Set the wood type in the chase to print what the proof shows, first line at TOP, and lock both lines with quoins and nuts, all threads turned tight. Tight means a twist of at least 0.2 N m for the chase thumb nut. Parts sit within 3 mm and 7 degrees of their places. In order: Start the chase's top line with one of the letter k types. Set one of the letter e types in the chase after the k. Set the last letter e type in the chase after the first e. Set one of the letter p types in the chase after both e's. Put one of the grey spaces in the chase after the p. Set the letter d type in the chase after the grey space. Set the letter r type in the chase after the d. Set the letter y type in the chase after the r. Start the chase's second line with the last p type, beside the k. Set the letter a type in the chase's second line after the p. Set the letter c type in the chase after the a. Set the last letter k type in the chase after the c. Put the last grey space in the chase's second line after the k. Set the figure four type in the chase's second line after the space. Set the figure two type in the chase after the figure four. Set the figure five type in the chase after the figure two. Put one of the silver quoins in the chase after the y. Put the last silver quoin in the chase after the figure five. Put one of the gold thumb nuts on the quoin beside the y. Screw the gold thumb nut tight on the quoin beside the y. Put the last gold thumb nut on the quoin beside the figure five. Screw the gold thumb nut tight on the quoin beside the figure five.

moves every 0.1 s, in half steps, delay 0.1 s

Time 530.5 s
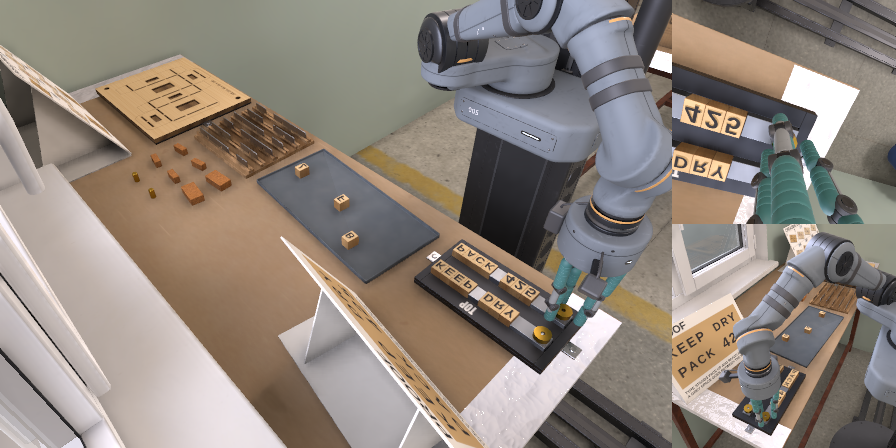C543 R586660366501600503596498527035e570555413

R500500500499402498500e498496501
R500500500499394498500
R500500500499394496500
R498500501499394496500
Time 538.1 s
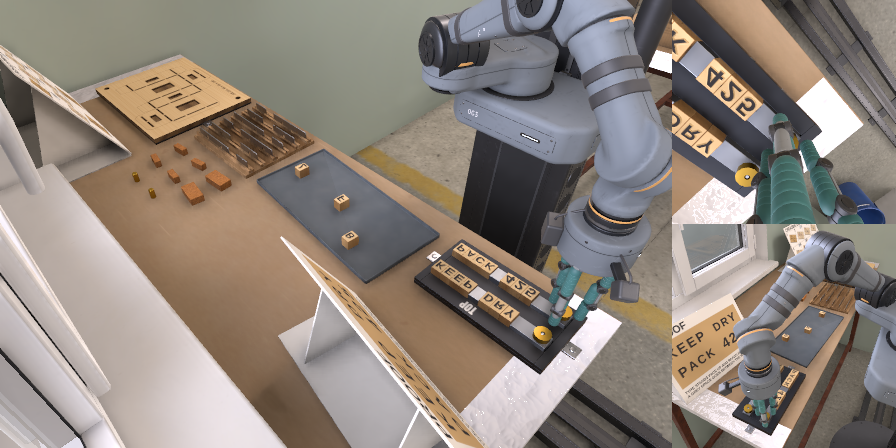C543 R586660366501600502568498573034e570554413

R499500498499392496500e497500499
R500500500499392496500
R500500500499392498500
R500500500499394498500
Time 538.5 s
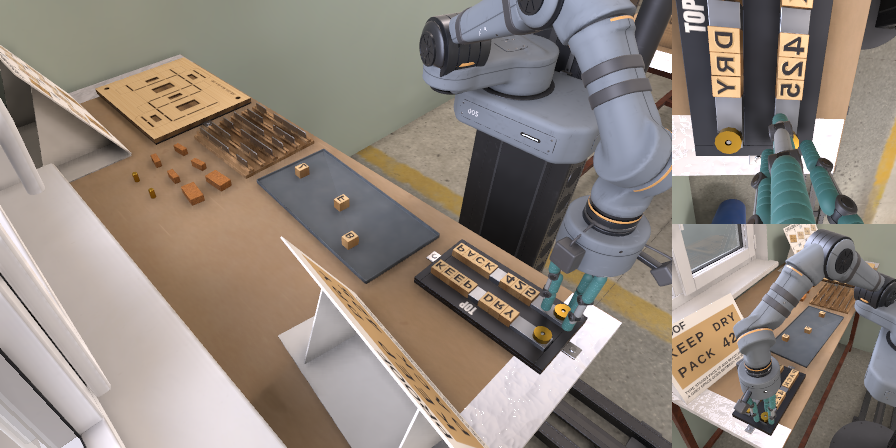C543 R586660366501600502492498600034e570553412

R502500499499394498500
R500500500499394498500
R500500500501392497500
R500500500501394497500
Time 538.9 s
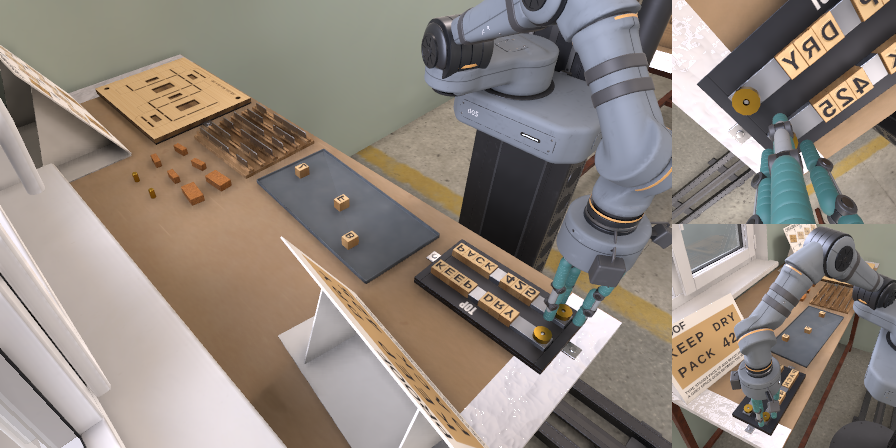C543 R586660366501600502416500554034e571552411

R500500500499394496500e497502503
R500500500499394496500
R500500500499392498500
R499500498499392498500
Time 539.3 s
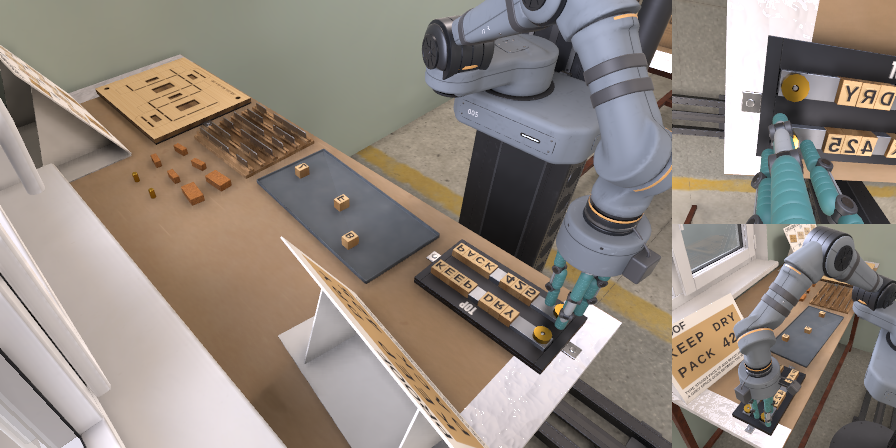C543 R586660366501600502401502485034e570552411

R502500499499392498500
R501500502499394498500
R500500500499394498500
R499500498499392498500
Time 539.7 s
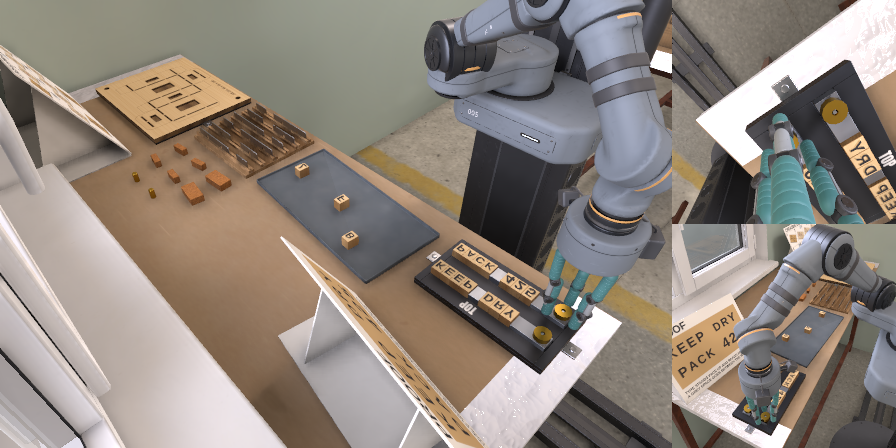C543 R586660366501600502443502418034e571551410

R500500500499392498500
R500500500499394498500
R500500500499392498500
R500500500499392498500
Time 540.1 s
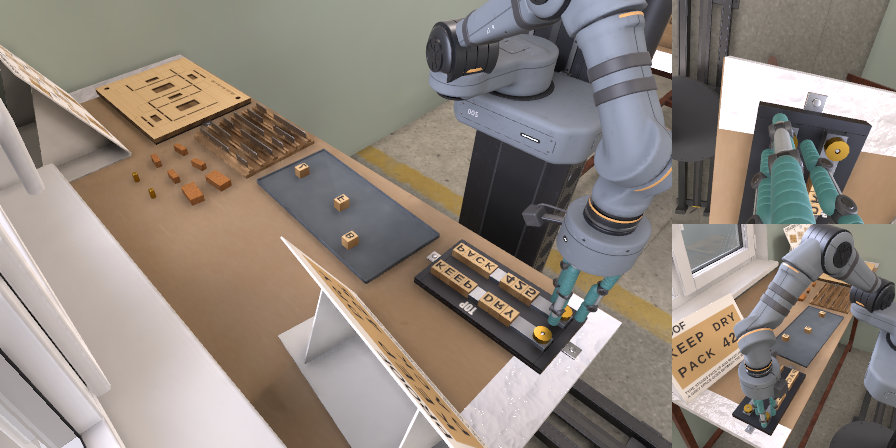C543 R586660366501600502521502402034e571550410

R500500500499394498500e499502503
R500500500499392498500
R500500500499400498500
R502500499499440498500
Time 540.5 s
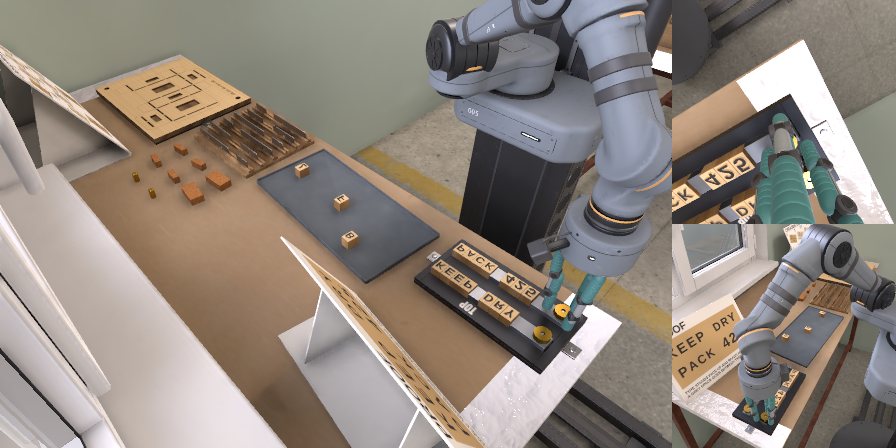C543 R586660366501600502587500450034e571549410

R500500500500480500500
hold
R500500500500500500489
hold
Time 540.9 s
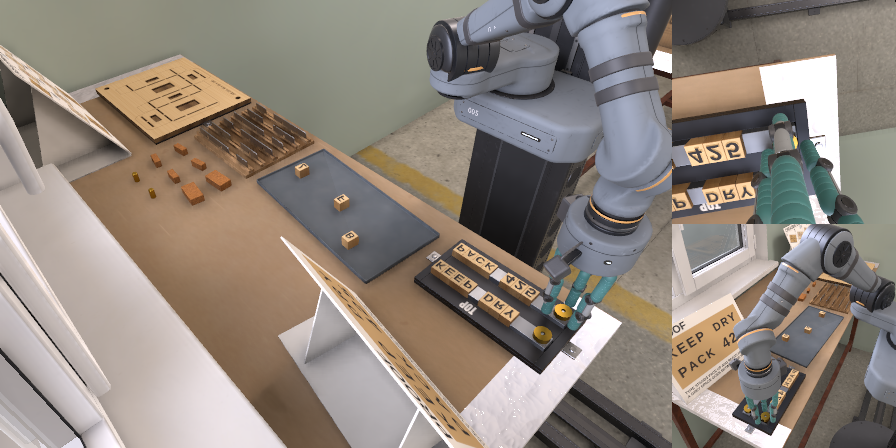C543 R586660366501600502597500475034e571549409

hold
hold
R500500500500508500490
R499500498500546500490
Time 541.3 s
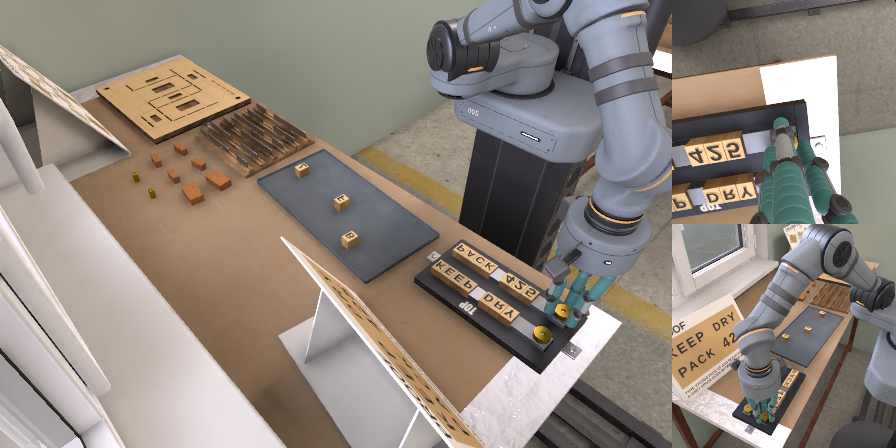C543 R586660366501600502597500476025e572549409

R499500498501588502500
R499500498501604504500
R500500500501606504500
R500500500501606502500
